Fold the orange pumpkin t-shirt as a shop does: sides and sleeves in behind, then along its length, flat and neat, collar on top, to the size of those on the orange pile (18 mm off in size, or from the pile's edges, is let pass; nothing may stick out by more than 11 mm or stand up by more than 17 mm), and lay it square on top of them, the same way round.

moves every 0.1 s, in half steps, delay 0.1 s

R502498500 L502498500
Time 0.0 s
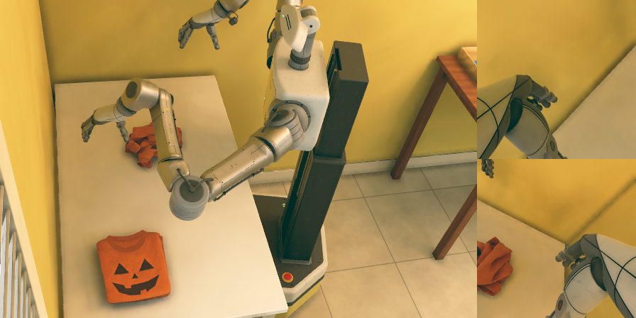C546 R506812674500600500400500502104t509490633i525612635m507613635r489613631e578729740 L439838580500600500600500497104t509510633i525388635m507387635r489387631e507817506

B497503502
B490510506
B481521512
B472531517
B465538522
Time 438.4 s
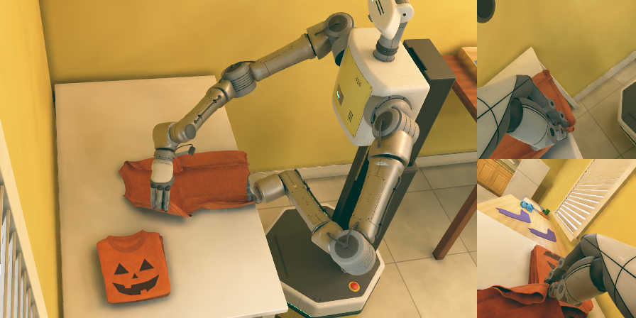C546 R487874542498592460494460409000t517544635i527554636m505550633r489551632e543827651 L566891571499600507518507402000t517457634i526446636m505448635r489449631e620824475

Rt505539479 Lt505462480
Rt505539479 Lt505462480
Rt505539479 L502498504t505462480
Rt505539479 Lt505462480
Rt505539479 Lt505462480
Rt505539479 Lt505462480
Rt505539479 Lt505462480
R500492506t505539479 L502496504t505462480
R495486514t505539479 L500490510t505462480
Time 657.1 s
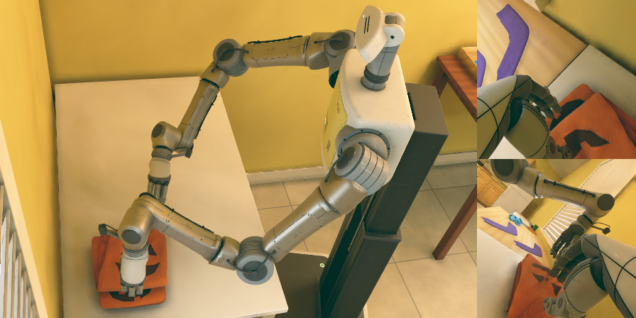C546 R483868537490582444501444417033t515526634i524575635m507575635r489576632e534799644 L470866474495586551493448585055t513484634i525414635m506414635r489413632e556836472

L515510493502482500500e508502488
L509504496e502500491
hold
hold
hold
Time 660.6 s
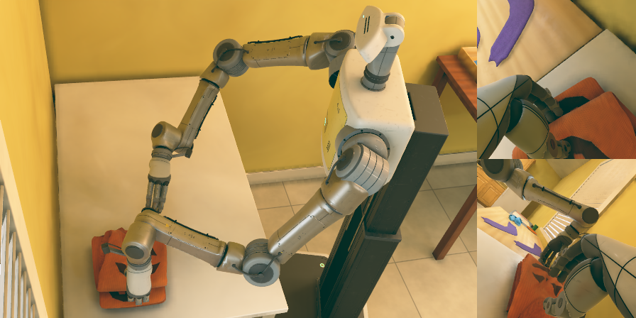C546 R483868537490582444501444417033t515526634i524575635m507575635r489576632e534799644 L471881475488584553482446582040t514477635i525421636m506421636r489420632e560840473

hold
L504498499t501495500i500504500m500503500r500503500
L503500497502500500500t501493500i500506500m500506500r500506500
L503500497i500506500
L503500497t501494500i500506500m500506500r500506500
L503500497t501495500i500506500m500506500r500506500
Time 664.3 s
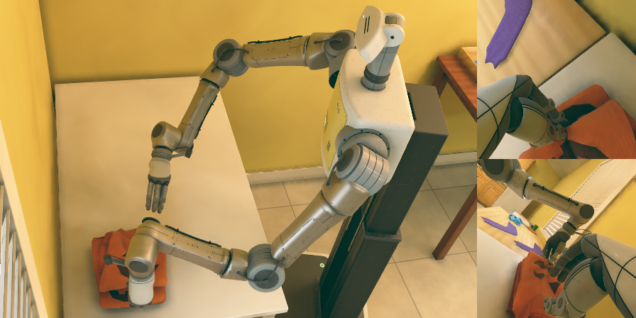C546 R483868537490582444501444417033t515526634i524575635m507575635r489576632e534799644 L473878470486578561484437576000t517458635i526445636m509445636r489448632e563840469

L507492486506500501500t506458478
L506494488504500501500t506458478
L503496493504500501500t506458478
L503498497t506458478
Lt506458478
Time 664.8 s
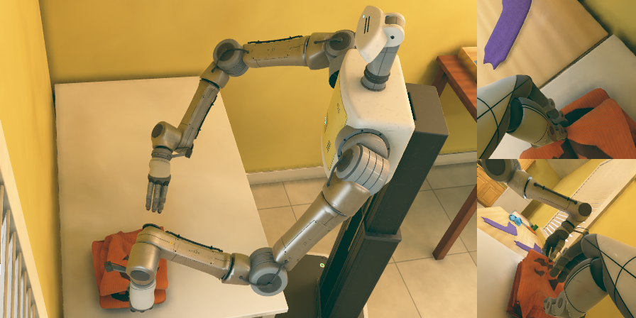C546 R483868537490582444501444417033t515526634i524575635m507575635r489576632e534799644 L474877467486574565484433573000t517458635i526445636m509445636r489448632e564840466

Lt506458478
Lt506458478
Lt506458478
Lt506458478
Lt506458478
L502496500500502500500t506458478
L502494500500504502500t506458478
L502494498502506502500t506458478
L503496495502508502500t506458478
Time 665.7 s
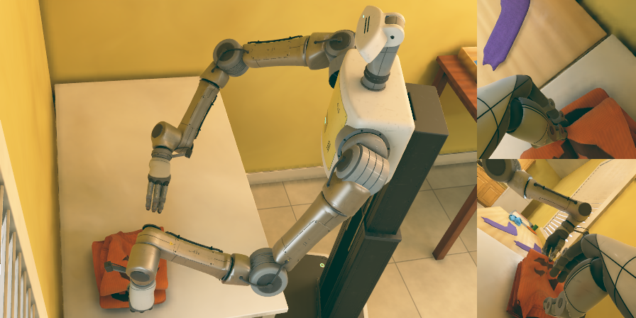C546 R483868537490582444501444417033t515526634i524575635m507575635r489576632e534799644 L474877467487574566486433573000t517458635i526445636m509445636r489448632e564840466

L505496493502508500500t506458478
L504496491504508499500t506458478
L502496491504508501500t506458478
L502498491504508501500t506458478
L504500489504506501500t506458478
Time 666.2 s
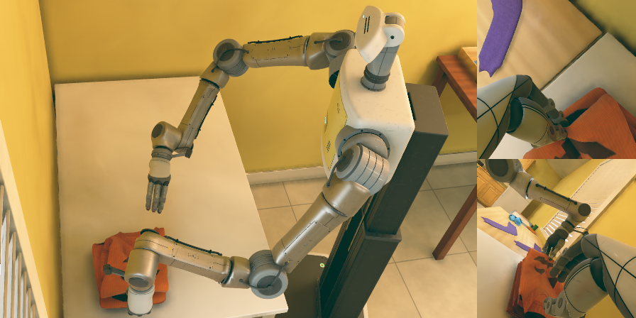C546 R483868537490582444501444417033t515526634i524575635m507575635r489576632e534799644 L474877464491572569491430571000t517458635i526445636m509445636r489448632e563838463

L504502489504504501500t506458478
L504502489504504501500t506458478
L504502491t506458478
Lt506458478
Lt506458478
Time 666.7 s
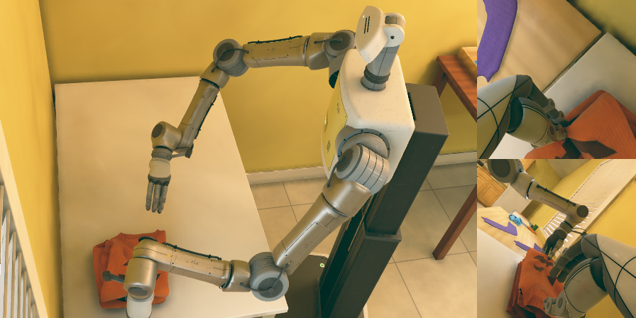C546 R483868537490582444501444417033t515526634i524575635m507575635r489576632e534799644 L474878462494569572494428569000t517458635i526445636m509445636r489448632e563838461

Lt506458478
Lt506458478
Lt506458478
Lt506458478
Lt506458478
L502500502t506458478
L502506502502498500500t506458478
L502514502502494500500t506458478
L502518502502490502500t506458478
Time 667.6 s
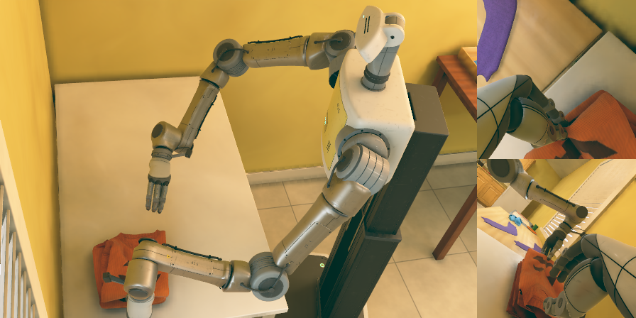C546 R483868537490582444501444417033t515526634i524575635m507575635r489576632e534799644 L474879462493569572493428569000t517458635i526445636m509445636r489448632e564838461

L502520502502490502500t506458478
L500518502502492502500t506458478
L500514502502494500500t506458478
L502510502502494500500t506458478
L502504502t506458478
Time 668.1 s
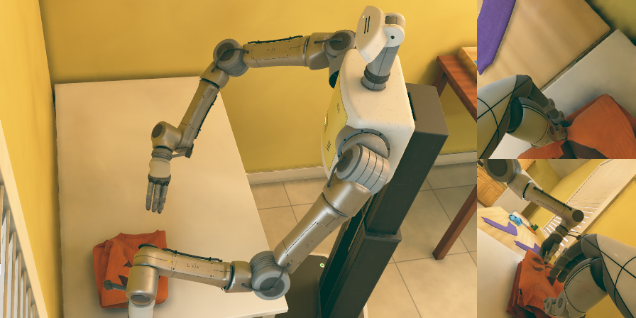C546 R483868537490582444501444417033t515526634i524575635m507575635r489576632e534799644 L474884462488567573488426566000t517458635i526445636m509445636r489448632e565839463

Lt506458478
Lt506458478
L503498503t506458478
Lt506458478
L502498502t506458478
Lt506459479i493523489m496513493
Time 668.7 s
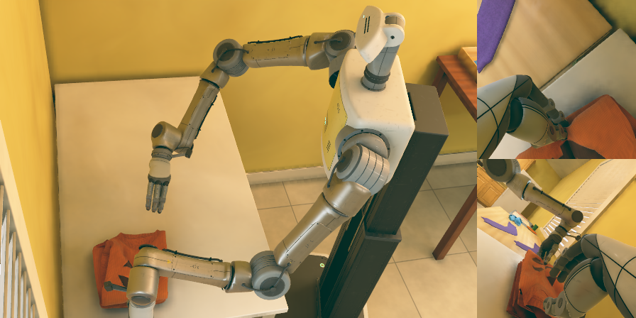C546 R483868537490582444501444417033t515526634i524575635m507575635r489576632e534799644 L474885462487567573488426566000t517458635i526445636m509445636r489448632e565839463

Lt502475489i496510496m497502497r499490501
Lt498506498i500486500m499481501r499475501
Lt496524499i501474501m501475501r500468500
Lt495530499i500471498m500472499r500476499
Lm500485498
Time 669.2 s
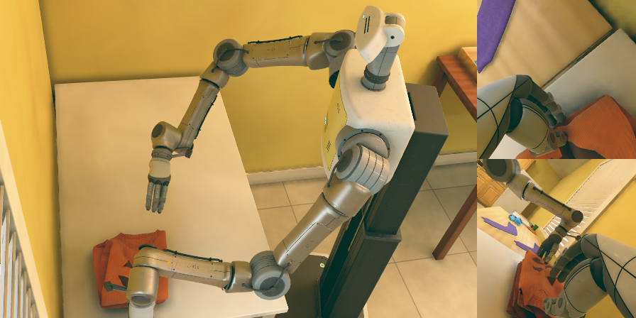C546 R483868537490582444501444417033t515526634i524575635m507575635r489576632e534799644 L474885462487567573488426566028t515470634i526427637m507425637r488421632e565839463

L502496502t499508500i499492499m500493499r500496499
Lt500501500
hold
Lt500499500
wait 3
L502496502
hold
L502496500
L502496500
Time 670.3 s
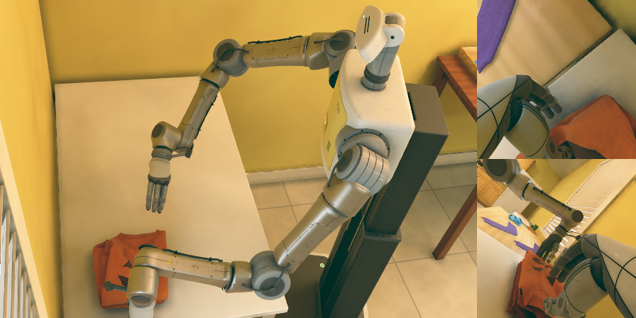C546 R483868537490582444501444417033t515526634i524575635m507575635r489576632e534799644 L474884462487567573488426566054t513484634i525414636m506414635r488414631e565839463

hold
L502496502
hold
L502496502
hold
L502496502
hold
L502496502
hold
L502496500
hold
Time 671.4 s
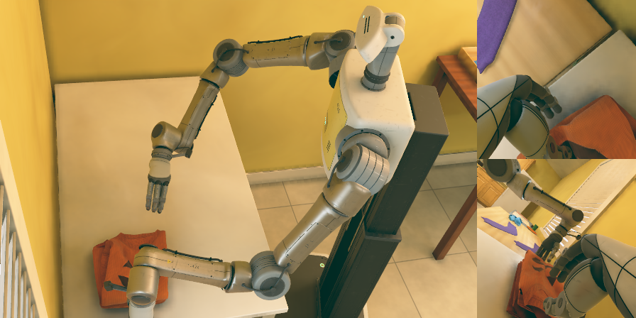C546 R483868537490582444501444417033t515526634i524575635m507575635r489576632e534799644 L474884462487567573488426566054t513484634i525414636m506414635r488414631e565839463

hold
hold
L505474495496502501500t500498500i500502500m500502500r500502500
L504448491494506501500t501495500i500505500m500505500r500505500
L499434496494518499500i500505500m500505500
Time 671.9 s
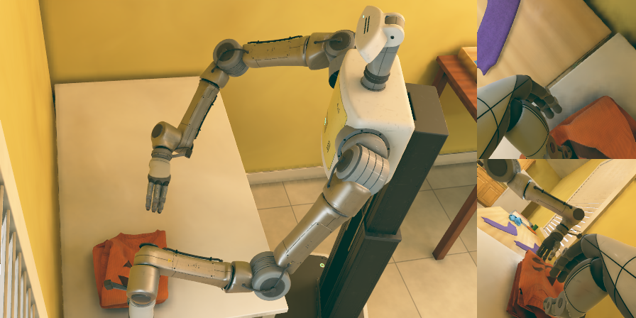C546 R483868537490582444501444417033t515526634i524575635m507575635r489576632e534799644 L474881460487568572489427567052t513483634i525415636m506415635r488415631e565839462

L494434508494530499500t501496500i500505500m500505500r500504500
L485436522492536500500t500492499i499505499m500502499
L477446534494538499500t500501500i500502500m500501500
L472458539494538501500t500498500i500502500m500501500r500501500
L472470541494540501500t500502500i500499500
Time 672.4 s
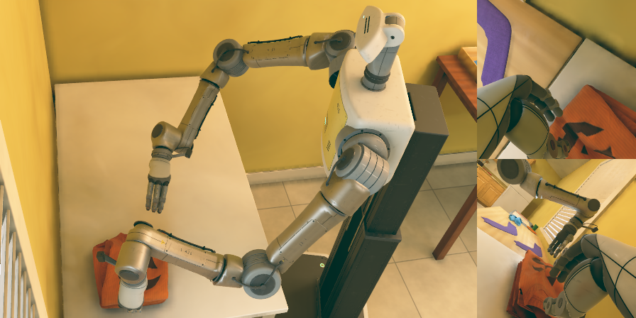C546 R483868537490582444501444417033t515526634i524575635m507575635r489576632e534799644 L471866465507573568509431572040t514477634i525422635m506420635r488420631e558833459

L472482541496540501500i500499500
L472492539498538500500t500501500
L472498539498538502500
L471500542498538502500
L469500544498538502500
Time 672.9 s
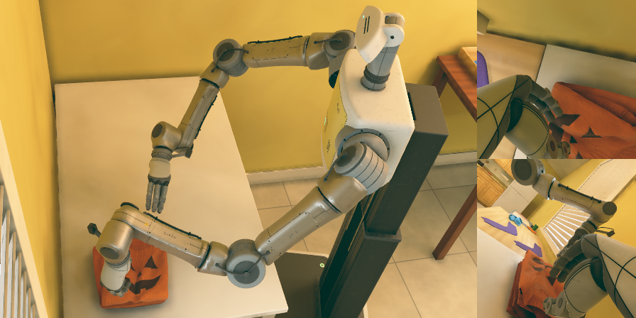C546 R483868537490582444501444417033t515526634i524575635m507575635r489576632e534799644 L464863475530575559535434566041t514478634i525421635m506421635r488420631e547825462

L469502544498538502500
L469502546498538502500
L470502548498538502500
L472502549498540502500
L475504551498540502500
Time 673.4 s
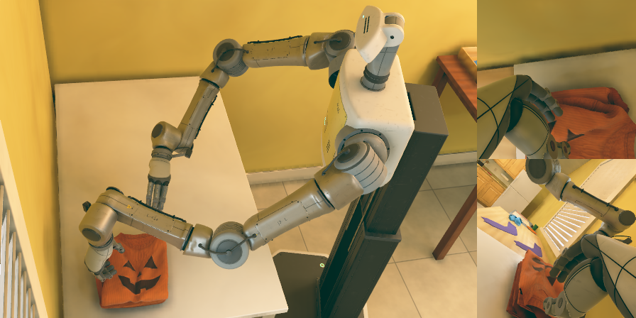C546 R483868537490582444501444417033t515526634i524575635m507575635r489576632e534799644 L456865486549575544556434550041t514478634i525421635m506421635r488420631e536816469

L475504551499538504500
L477506552498538502500
L479510554498538502500
L480512556500538502500
L485514553500534502500e455428592
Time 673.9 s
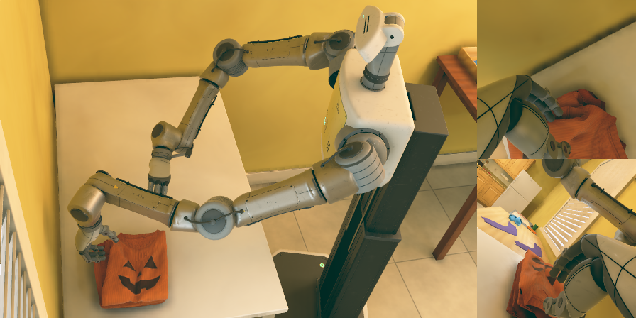C546 R483868537490582444501444417033t515526634i524575635m507575635r489576632e534799644 L449868499560576524571435527041t514478634i525421635m506421635r488420631e527805482

L493508541500526502500e461420591
L498500517498514502500e479438560
hold
hold
hold
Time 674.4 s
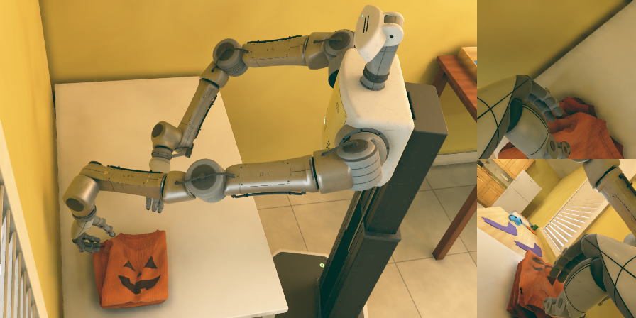C546 R483868537490582444501444417033t515526634i524575635m507575635r489576632e535799644 L446869505563576513575435516041t514478634i525421635m506421635r488420631e519790499

hold
hold
L511494504498506502500t500498500i500503500m500503500r500503500
R502500500 L510494508497516503500t501496500i500505500m500505500r500505500
R504502499 L512496516493526504500i500505500
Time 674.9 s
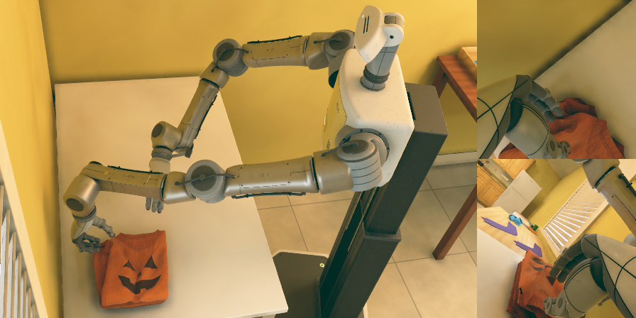C546 R483868537490582444501444417033t515526634i524575635m507575635r489576632e534799644 L446870505563577511576436514039t514477634i525422635m506423635r488422631e519790499

R504504499 L512498518491532504500t501496500
R502506500502498500500 L513498520491536504500t500493499i500504499m500502500r500501500
R502506500 L512498518491536504500t500501500i500501500m500501500
R503504497 L512500518491536506500t499500500i500501500
R503504497 L514502517491536506500i500498501
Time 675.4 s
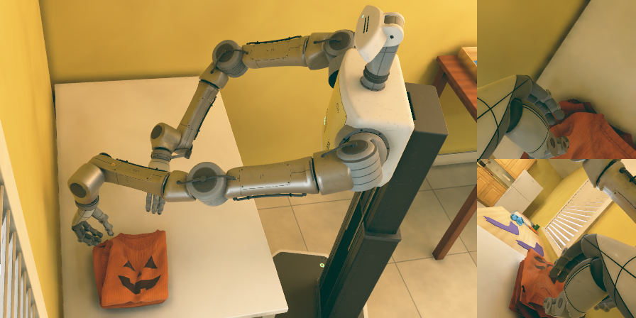C546 R483870537490583444502444417033t515526634i524575635m507575635r489576632e534799643 L446870509560579486579439495029t515472634i525428635m506427635r489425631e520794500

R503504497 L514502517491536504500i500499500m500499500
R502504500500498500500 L512502516491536504500
R502504502 L510502518493536504500e502504502
R502504500500498500500 L510504516493536504500
R503504497 L510502516495536505500
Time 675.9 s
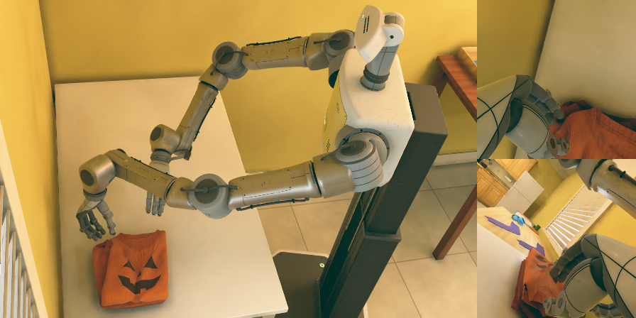C546 R483871537491583444503444417033t515526634i524575635m507575635r489576632e534800642 L447872513547579461577442474030t515472634i525427635m506426635r489425631e523800495

R502504498500498500500 L512504516495538505500
R502504500500498500500 L512504516495538505500
R502502500500498500500 L512506516495536503500
R502504500500498500500 L511508514497536503500
R502506498500498500500 L513512511497536505500
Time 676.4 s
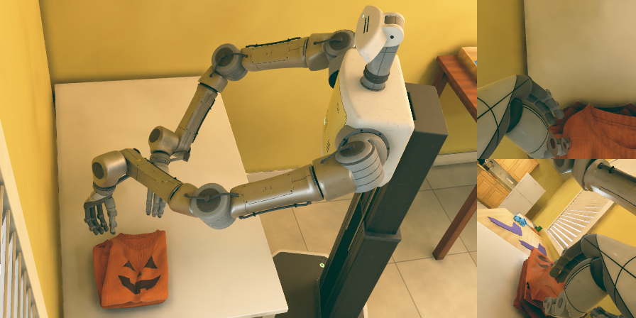C546 R483873536492582444504444417033t515526634i524575635m507575635r489576632e534800640 L448874516527578444566443452030t515472634i525427635m506426635r489425631e525804490

R502508498500498500500 L514516507495532505500
R503510497500498500500 L513518503497526503500
R503516497500496500500 L512530499498516500500
R501520496 L510536498
L508524498
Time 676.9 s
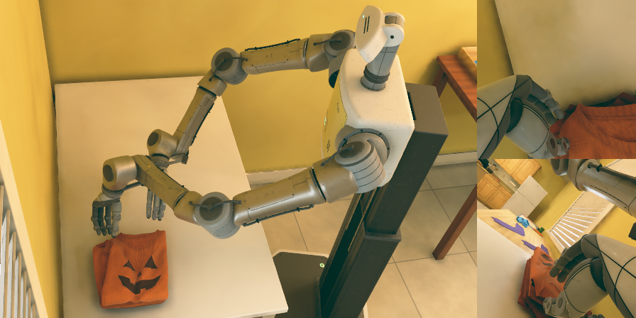C546 R483876536494582444506444417033t515526634i524575635m507575635r489576632e533802637 L449880517511577437555443439030t515472634i525427635m506426635r489425631e528808486

R502504500 L504508499
L504498499
hold
hold
hold
hold
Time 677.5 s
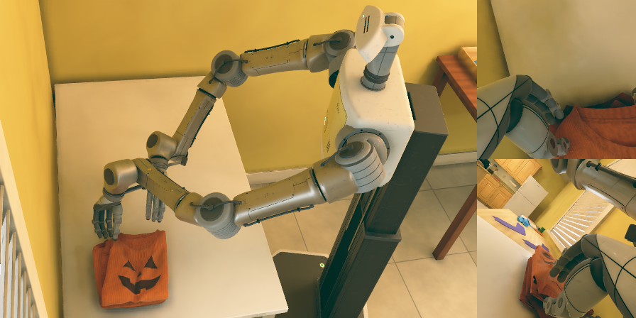C546 R483878536494582444506444417033t515526634i524575635m507575635r489576632e534803635 L450882517512577438555443439030t515472634i525427635m506426635r489425631e528809487

L502500500500492500500
L504504499502484500500
L503506497502480498500
L503506497502482498500
L504504499502488500500i500497501
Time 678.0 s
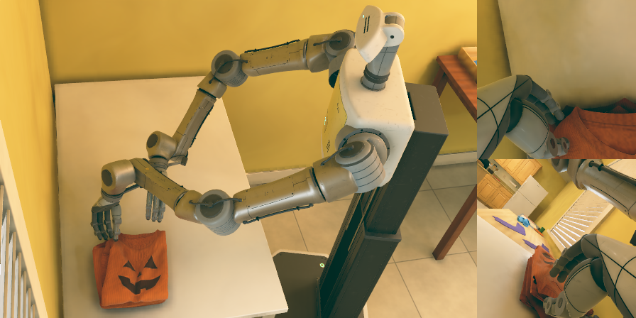C546 R483878536494582444506444417033t515526634i524575635m507575635r489576632e534803635 L450883517519578440561443445029t515472634i524429634m506426635r489425631e528809489

Li501495501
L503500497500500500500
L503500497i501494501
Li501493502
Li500495501m500501500r500501500
Lt500497500i500501501m500504500r500504500
L504502499t501496500i500503500m500505500r500505500
